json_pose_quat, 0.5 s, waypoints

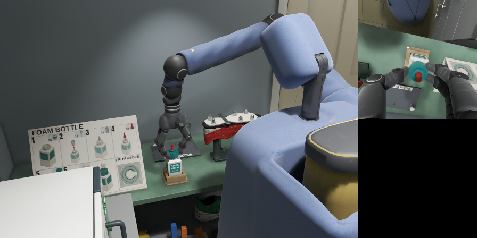R 602 159 137, 2 3 -100, -5 100 3, 37, tips 0 -30 176, 15 28 178, -15 30 178. Base. Camera -470 489 780, 86 -29 -41, -34 -94 -5
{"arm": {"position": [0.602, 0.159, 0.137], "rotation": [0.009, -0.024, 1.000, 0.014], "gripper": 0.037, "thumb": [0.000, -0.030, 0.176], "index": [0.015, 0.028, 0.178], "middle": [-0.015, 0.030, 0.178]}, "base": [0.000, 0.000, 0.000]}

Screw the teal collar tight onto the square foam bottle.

{"arm": {"position": [0.601, 0.161, 0.135], "rotation": [0.013, 0.406, 0.914, 0.010], "gripper": 0.022, "thumb": [0.000, -0.013, 0.171], "index": [0.015, 0.015, 0.174], "middle": [-0.015, 0.017, 0.174]}}
